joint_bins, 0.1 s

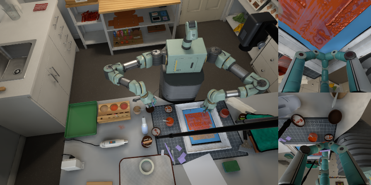R joints 102 70 -87 124 -97 101 48, 368 -262 199, -3 34 -94, -91 38 17, 1, tips 0 -8 146, 7 0 146, -9 7 147. L joints 91 42 -108 132 -127 96 -38, 339 187 28, -7 7 -100, -17 -98 -5, 0, tips 0 8 131, 6 -2 130, -7 -3 131. Torso joints 264. Base. Camera 950 -288 1280, -53 -5 -84, 0 100 -7

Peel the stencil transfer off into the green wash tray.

128 128 128 128 128 128 128 0 128 128 128 128 128 128 128 128 128 129 128 129 128 129 129 128 0 128 128 128 128 128 128 128 128 128 128 128 128 128
